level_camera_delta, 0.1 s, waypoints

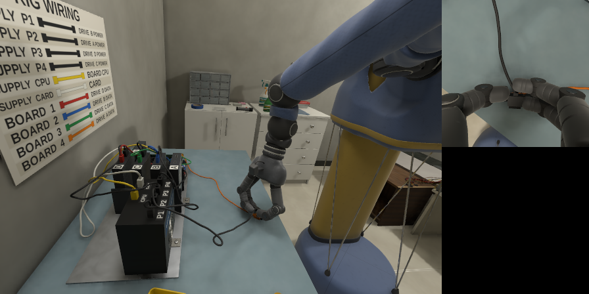R 128 407 452, -19 96 -22, -63 5 78, 9, tips 0 -20 158, 15 4 159, -15 20 160. Base. Camera 1231, 3 41 91, 100 -7 0

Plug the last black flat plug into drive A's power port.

R498482497500500500491t500509495i500494497m500490496 B500500500
